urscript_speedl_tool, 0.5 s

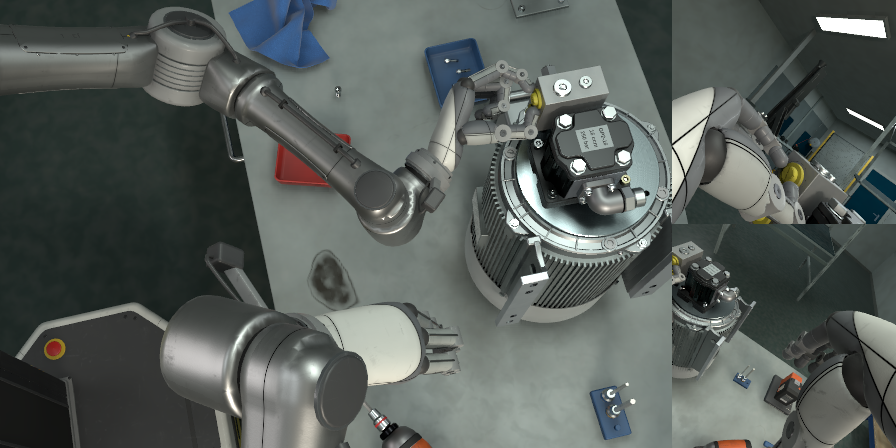R 4 817 156, 0 100 0, 98 0 22, 104, tips 9 -10 133, 25 112 135, 7 113 135, -11 113 131. L 212 1020 518, 98 1 19, 17 33 -93, 7, tips 17 -33 123, 18 -66 123, 7 -48 71, -11 -46 63. Camera 1492, -4 94 33, 100 4 0

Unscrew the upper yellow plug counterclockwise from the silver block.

speedl(in_tool([0.000, -0.001, 0.000, 0.00, 0.00, 0.00]), a=5) # right
rq_move(0) # right
set_thumb([0.000, 0.000, 0.000]) # right
set_index([0.000, 0.000, 0.000]) # right
set_middle([0.000, 0.000, 0.000]) # right
set_ring([0.000, 0.000, 0.000]) # right
speedl(in_tool([-0.001, -0.001, 0.000, -0.01, 0.01, -1.74]), a=5) # left
rq_move(255) # left
set_thumb([-0.002, -0.004, -0.004]) # left
set_index([0.001, 0.008, -0.008]) # left
set_middle([0.000, -0.002, -0.002]) # left
set_ring([0.000, 0.000, -0.003]) # left
